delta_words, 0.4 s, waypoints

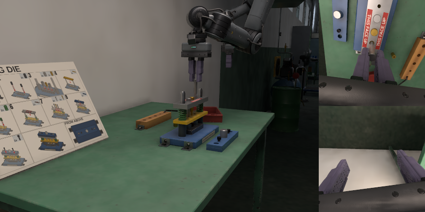R 415 93 1868, 0 100 0, -27 0 -96, 94. L 129 100 1098, 0 100 0, -88 0 47, 16. Base. Camera 1160, 0 18 98, 100 0 0

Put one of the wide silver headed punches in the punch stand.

R down 1 L left 30 up 20 away 40 tipaway 0 close 16 B500500500
